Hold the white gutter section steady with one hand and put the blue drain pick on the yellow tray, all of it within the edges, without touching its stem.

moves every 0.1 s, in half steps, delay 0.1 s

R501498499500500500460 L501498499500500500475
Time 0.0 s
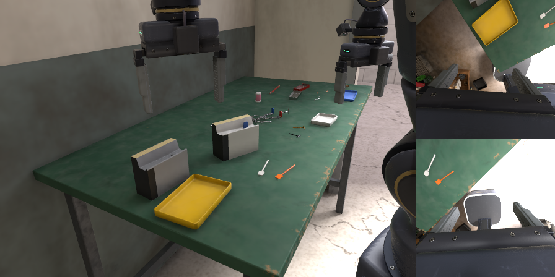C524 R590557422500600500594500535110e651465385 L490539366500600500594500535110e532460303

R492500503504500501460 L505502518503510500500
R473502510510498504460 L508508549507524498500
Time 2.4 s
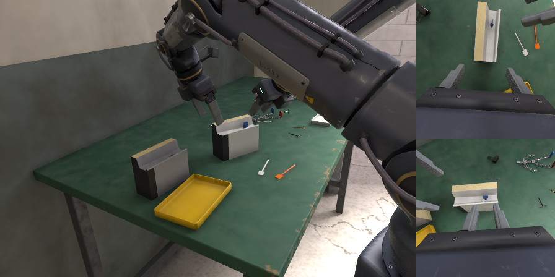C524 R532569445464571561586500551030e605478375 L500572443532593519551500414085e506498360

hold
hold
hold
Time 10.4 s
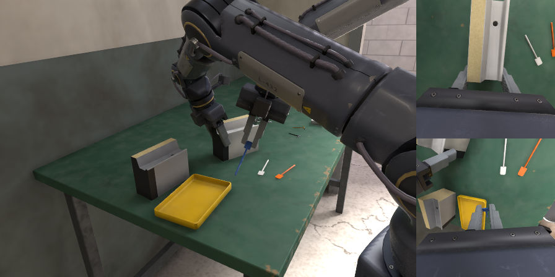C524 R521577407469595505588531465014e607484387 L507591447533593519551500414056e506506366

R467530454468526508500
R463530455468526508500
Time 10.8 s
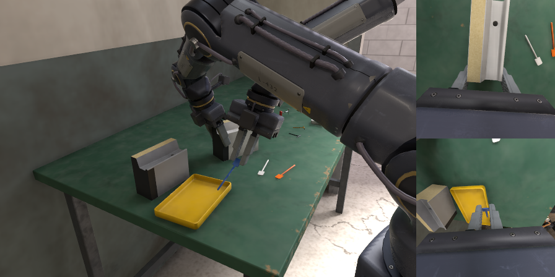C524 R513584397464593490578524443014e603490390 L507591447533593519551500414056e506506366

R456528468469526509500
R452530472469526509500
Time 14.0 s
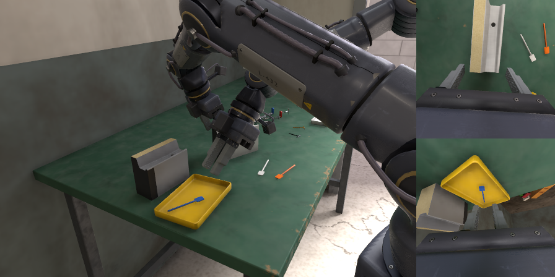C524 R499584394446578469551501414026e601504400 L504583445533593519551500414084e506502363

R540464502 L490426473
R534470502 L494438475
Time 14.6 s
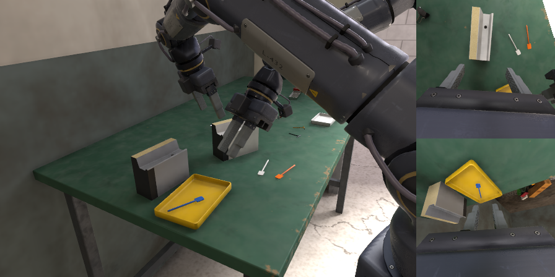C524 R507575394446578468551500414026e609495401 L501566439533593519551500414084e507493356

hold
hold
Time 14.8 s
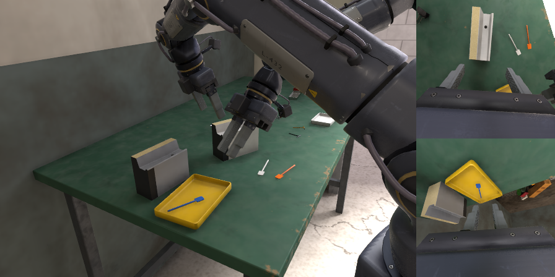C524 R507576395446578468551500414026e609496401 L501567440533593519551500414084e507493356

hold
hold
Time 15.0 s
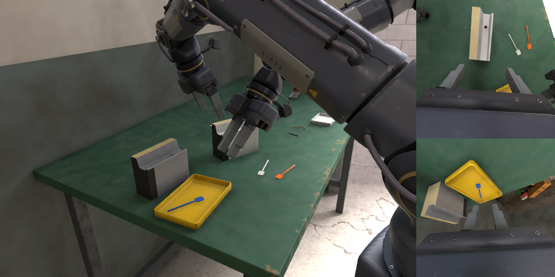C524 R507576394446578468551500414026e609496401 L501567440533593519551500414084e507493356

hold
hold
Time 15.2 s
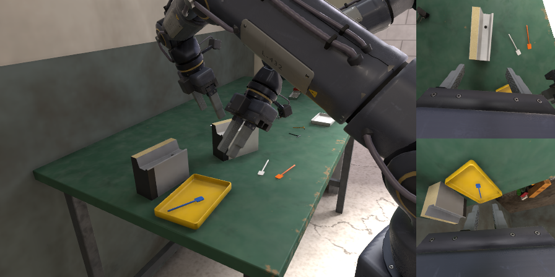C524 R507576394446578468551500414026e609496401 L501567440533593519551500414084e507493356

hold
hold
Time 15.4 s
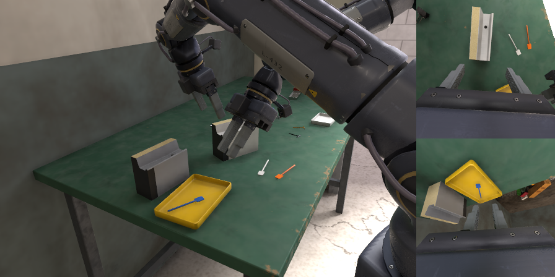C524 R507576394446578468551500414026e609496401 L501567440533593519551500414084e507493356

done
